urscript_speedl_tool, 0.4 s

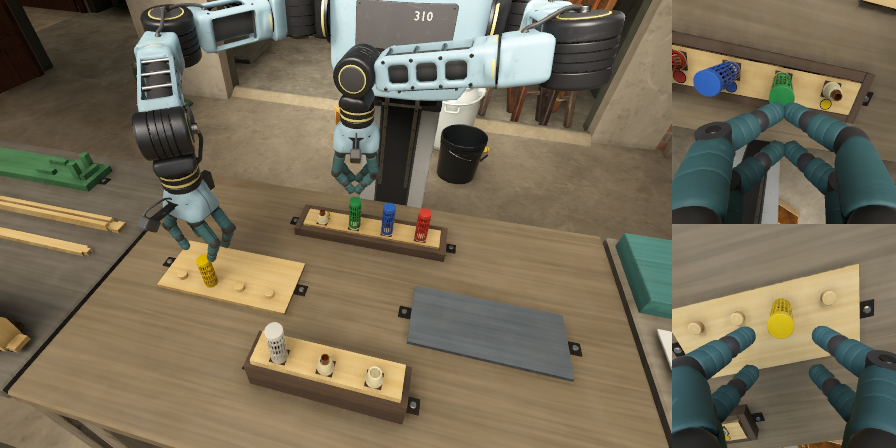R -240 496 471, 0 100 0, -89 0 46, 44, tips 19 -30 131, 19 30 131, -19 30 131, -19 -30 131. L 33 467 608, 0 100 0, -100 0 7, 0, tips 18 6 131, 19 -7 130, -19 -6 131, -19 7 130. Base. Camera 598, -1 69 72, 100 1 0

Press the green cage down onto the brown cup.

speedl(in_tool([-0.002, -0.008, 0.042, 0.00, 0.00, 0.00]), a=5) # right
rq_move(178) # right
set_thumb([0.000, 0.014, 0.000]) # right
set_index([0.000, -0.014, 0.000]) # right
set_middle([0.000, -0.012, 0.000]) # right
set_ring([0.000, 0.013, 0.000]) # right
speedl(in_tool([0.001, -0.006, 0.049, 0.00, 0.00, 0.00]), a=5) # left
rq_move(255) # left
set_thumb([0.000, 0.000, 0.000]) # left
set_index([0.000, 0.000, 0.000]) # left
set_middle([0.000, 0.000, 0.000]) # left
set_ring([0.000, 0.000, 0.000]) # left
set_base([0.000, 0.000, 0.000])
